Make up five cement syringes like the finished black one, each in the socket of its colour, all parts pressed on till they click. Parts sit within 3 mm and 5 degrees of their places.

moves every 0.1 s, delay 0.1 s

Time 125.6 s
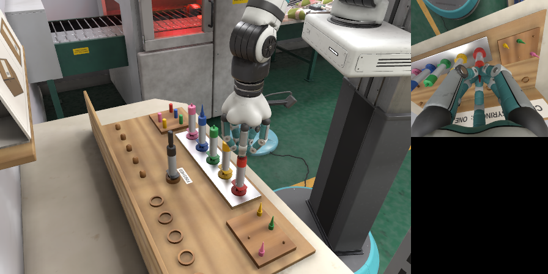C534 R523609395500600500430500428003t500490647i510496645m506508646r494506646l491497646e565463437

R502479501i500500499m501500499l500500499
R503466498t500497499i502499499m502502499r499502499l498499499
R506462492t500493500i507498500m504506500r496507500l493498500
R513477479t500493500i508498501m504506501r496507500l492498501
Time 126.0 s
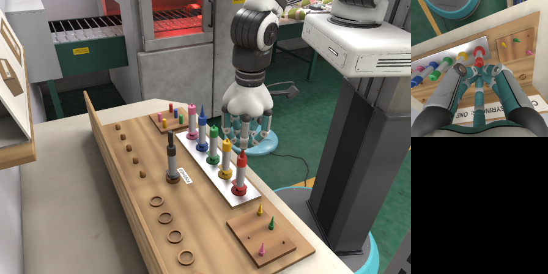C534 R523601394500600500430500428007t500488646i511495645m507509645r493508646l490496645e569459441

R519498467t500495501i506499502r496506501
R519520465t500497501l496499501
R517534472m501502501r498502501
R513543480l498500501
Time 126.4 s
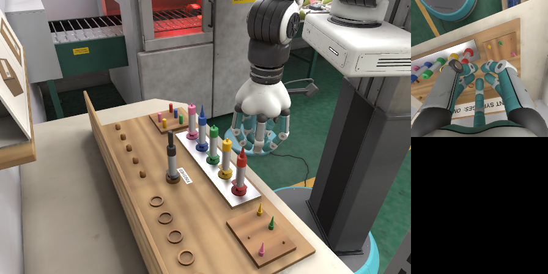C534 R530599382500600501430501428021t500481646i518494646m511515646r489515646l483494646e572460436

R509545486
R506542492
R504536496
R502525498
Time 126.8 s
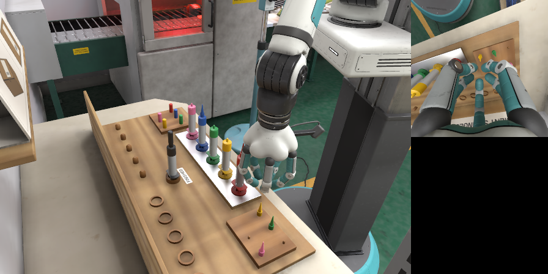C534 R534617375501600501430501428024t500480647i519494646m512516647r488516647l481494647e568472424

R502514500
R501505501
hold
hold
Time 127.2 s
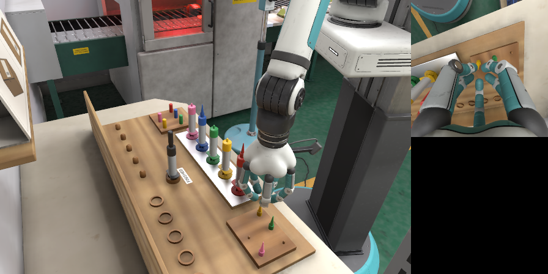C534 R534625375501600501430501428024t500480647i519494646m512516647r488516647l481494647e566477420

hold
R501499501
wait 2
R500507502
R499515504
R499523503
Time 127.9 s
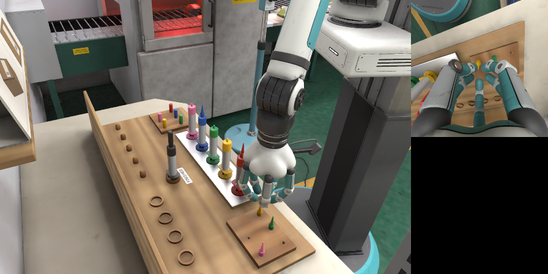C534 R534626375501600500430501428024t500480647i519494646m512516647r488516647l481494647e565477420

R500525502499501501500
R501520501
R501510501
R501503501
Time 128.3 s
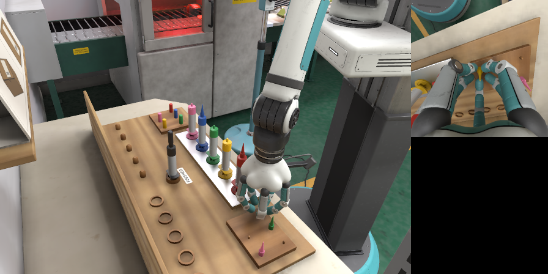C534 R534636375500600500430500429024t500480647i519494646m512516647r488516647l481494647e562484417

hold
hold
R501500501t500502500i499501500m499499500r501499500l502501500
Rt500505500i496502500m497496500r503496500l505502500
R501500501t500505500
